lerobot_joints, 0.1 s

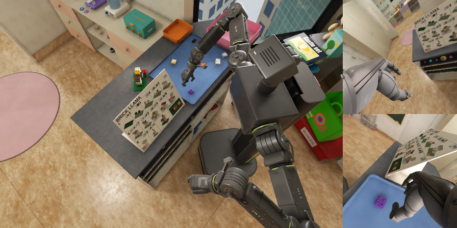R joints 61 110 -100 130 102 -22 -27, 288 -351 86, -8 13 -99, 86 51 0, 28, tips 13 11 91, 13 68 91, 5 37 62, -8 34 55, -18 33 50. L joints 134 90 -102 134 94 -81 31, 381 299 361, 0 0 -100, -97 26 0, 30, tips 13 -10 104, 12 -69 105, 5 -37 63, -8 -34 55, -17 -32 50. Torso joints 719. Base. Camera 454 389 1157, -2 -45 -89, -99 15 -6
{"right_j1.pos": 61.3, "right_j2.pos": 109.7, "right_j3.pos": -100.4, "right_j4.pos": 129.9, "right_j5.pos": 101.5, "right_j6.pos": -21.6, "right_j7.pos": -27.4, "right_grip.pos": 35, "right_thumb_x.pos": 13.1, "right_thumb_y.pos": 11.3, "right_thumb_z.pos": 90.8, "right_index_x.pos": 12.9, "right_index_y.pos": 68.0, "right_index_z.pos": 91.2, "right_middle_x.pos": 5.2, "right_middle_y.pos": 36.6, "right_middle_z.pos": 62.2, "right_ring_x.pos": -8.3, "right_ring_y.pos": 33.8, "right_ring_z.pos": 55.5, "right_little_x.pos": -17.9, "right_little_y.pos": 33.0, "right_little_z.pos": 50.2, "left_j1.pos": 133.8, "left_j2.pos": 89.9, "left_j3.pos": -101.6, "left_j4.pos": 133.6, "left_j5.pos": 94.0, "left_j6.pos": -81.1, "left_j7.pos": 31.2, "left_grip.pos": 37, "left_thumb_x.pos": 12.7, "left_thumb_y.pos": -9.9, "left_thumb_z.pos": 104.2, "left_index_x.pos": 12.4, "left_index_y.pos": -68.6, "left_index_z.pos": 105.5, "left_middle_x.pos": 5.4, "left_middle_y.pos": -36.6, "left_middle_z.pos": 62.7, "left_ring_x.pos": -8.2, "left_ring_y.pos": -33.6, "left_ring_z.pos": 55.1, "left_little_x.pos": -17.5, "left_little_y.pos": -32.4, "left_little_z.pos": 50.1, "t1.pos": 719.3, "forward.pos": 0.0, "left.pos": 0.0, "turn_left.pos": 0.0}

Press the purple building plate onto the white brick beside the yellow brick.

{"right_j1.pos": 59.4, "right_j2.pos": 110.0, "right_j3.pos": -102.3, "right_j4.pos": 132.6, "right_j5.pos": 98.9, "right_j6.pos": -18.9, "right_j7.pos": -27.0, "right_grip.pos": 35, "right_thumb_x.pos": 13.2, "right_thumb_y.pos": 11.1, "right_thumb_z.pos": 90.8, "right_index_x.pos": 12.7, "right_index_y.pos": 67.4, "right_index_z.pos": 91.9, "right_middle_x.pos": 5.2, "right_middle_y.pos": 36.6, "right_middle_z.pos": 62.3, "right_ring_x.pos": -8.3, "right_ring_y.pos": 33.8, "right_ring_z.pos": 55.5, "right_little_x.pos": -17.7, "right_little_y.pos": 33.1, "right_little_z.pos": 50.3, "left_j1.pos": 133.8, "left_j2.pos": 89.9, "left_j3.pos": -101.6, "left_j4.pos": 133.6, "left_j5.pos": 94.0, "left_j6.pos": -81.0, "left_j7.pos": 31.2, "left_grip.pos": 37, "left_thumb_x.pos": 12.1, "left_thumb_y.pos": -9.9, "left_thumb_z.pos": 104.9, "left_index_x.pos": 12.4, "left_index_y.pos": -68.7, "left_index_z.pos": 105.5, "left_middle_x.pos": 5.4, "left_middle_y.pos": -36.6, "left_middle_z.pos": 62.8, "left_ring_x.pos": -8.2, "left_ring_y.pos": -33.7, "left_ring_z.pos": 54.5, "left_little_x.pos": -17.2, "left_little_y.pos": -32.5, "left_little_z.pos": 50.2, "t1.pos": 719.3, "forward.pos": 0.0, "left.pos": 0.0, "turn_left.pos": 0.0}
